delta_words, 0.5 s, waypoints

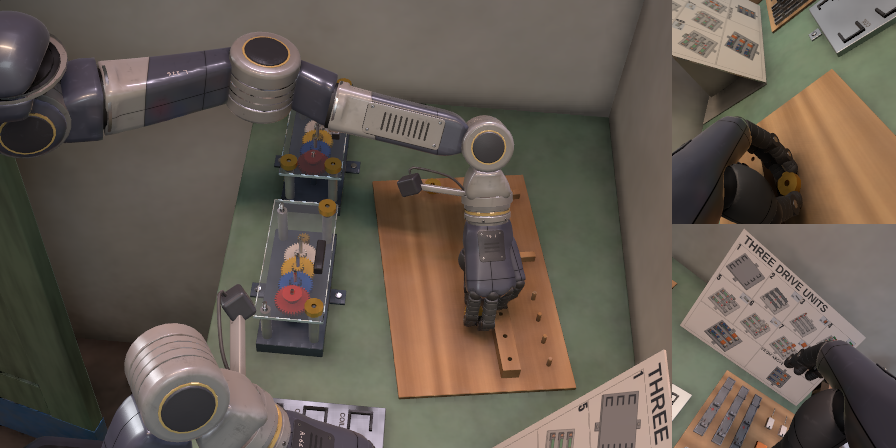R 4 861 395, 0 100 0, 100 0 -9, 96, tips 15 -12 123, 21 106 124, 4 106 125, -13 107 122, -28 104 102. L 201 1143 799, 0 100 0, -11 0 99, 17, tips 15 -30 124, 24 -62 126, 6 -64 125, -10 -41 58, -22 -41 53. Base. Camera 1166, 1 77 64, 100 -1 0

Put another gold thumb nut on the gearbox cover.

R away 1 tipaway 0 L up 10 tipaway 0 close 15t501492498i499504499m500503499r500499499l500500499 B500500500
